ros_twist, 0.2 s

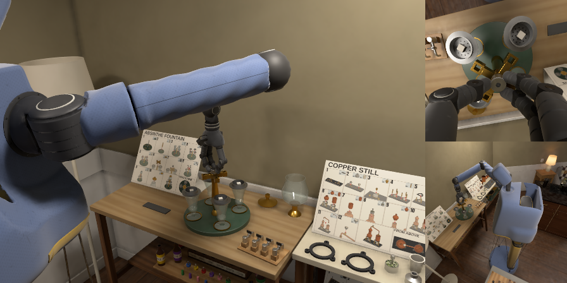R 758 -332 245, 0 0 -100, 47 88 0, 16, tips 0 -19 176, 15 20 178, -15 18 178. Base. Camera -539 -864 891, 87 36 -35, 36 -93 -6

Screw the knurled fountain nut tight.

twist: {linear: {x: -0.003, y: 0.001, z: 0.000}, angular: {x: -0.01, y: 0.03, z: -1.82}}
gripper: {position: 0.001}
thumb: {thumb_x: 0.000, thumb_y: 0.000, thumb_z: 0.000}
index: {index_x: 0.000, index_y: 0.000, index_z: 0.000}
middle: {middle_x: 0.000, middle_y: 0.000, middle_z: 0.000}
cmd_vel: {linear: {x: 0.000, y: 0.000}, angular: {z: 0.00}}
